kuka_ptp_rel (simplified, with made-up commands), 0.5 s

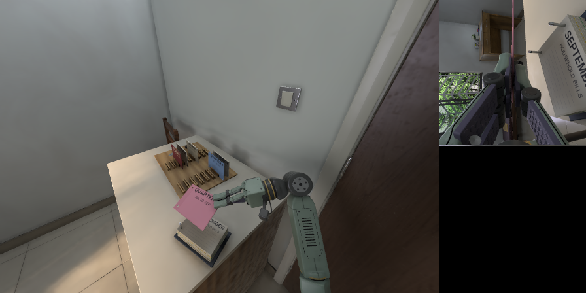R joints 60 42 -47 122 123 -98 42, 559 84 159, -22 93 -31, 23 -26 -94, 1. Torso joints 618. Base. Camera 245 18 552, 85 17 -50, 20 -98 0

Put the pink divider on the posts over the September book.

PTP_REL {A1 6.04, A2 -11.58, A3 -5.53, A4 -4.75, A5 3.27, A6 -5.46, A7 1.96}
GRIP(0.0)
